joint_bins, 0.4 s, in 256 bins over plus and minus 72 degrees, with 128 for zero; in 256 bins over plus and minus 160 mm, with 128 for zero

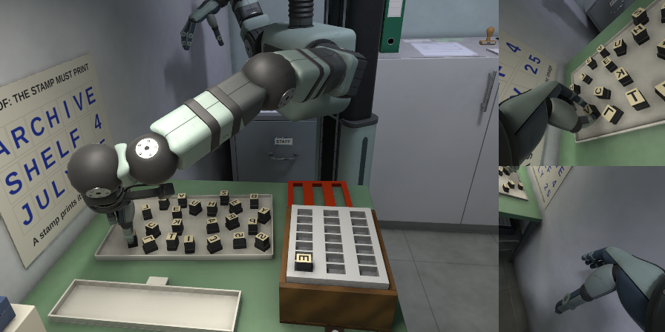R joints 170 41 89 142 80 -41 14, 283 -139 251, 0 0 -100, 100 0 0, 81, tips 13 -10 103, 18 89 104, 3 90 105, -11 90 102. L joints 108 35 19 42 -31 -82 -87, 573 342 29, 1 0 -100, 5 100 0, 6, tips 13 -25 104, 14 -51 105, 6 -36 59, -9 -34 52. Torso joints 606. Base. Camera 547 906 425, -30 -83 -47, -93 37 -5

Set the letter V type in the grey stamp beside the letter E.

128 128 128 128 128 128 128 255 128 128 128 128 128 128 128 128 128 128 128 128 141 130 125 134 128 125 134 0 128 128 128 128 128 128 128 128 127 128 128 127 128 128 128 128
